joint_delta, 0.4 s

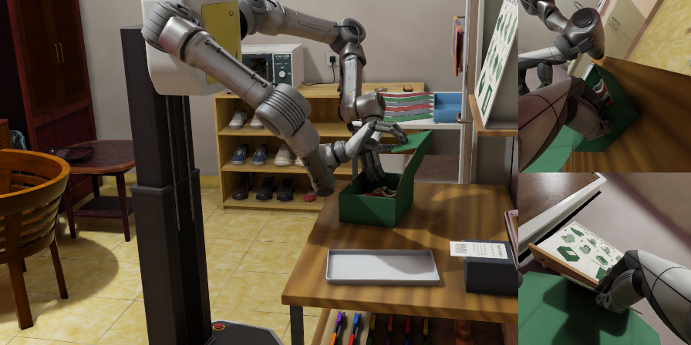R joints 61 20 -115 82 -50 -101 137, 628 43 211, 95 20 -25, 26 -1 97, 4, tips 16 38 134, 26 56 136, 7 60 135, -11 60 134. L joints 53 61 -98 112 35 -10 -5, 528 151 69, 34 -10 -94, 5 99 -9, 5, tips 17 -39 134, 24 -61 135, 6 -61 135, -12 -61 131. Torso joints 900. Base. Camera 1005 -1644 673, -41 86 -30, 91 42 -5

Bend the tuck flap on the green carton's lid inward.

R506550560655538523415503t500499500i500502500m500503500r500503500 L498501502499499500500503t500501499i500499500m500498500r500498500 B500500500
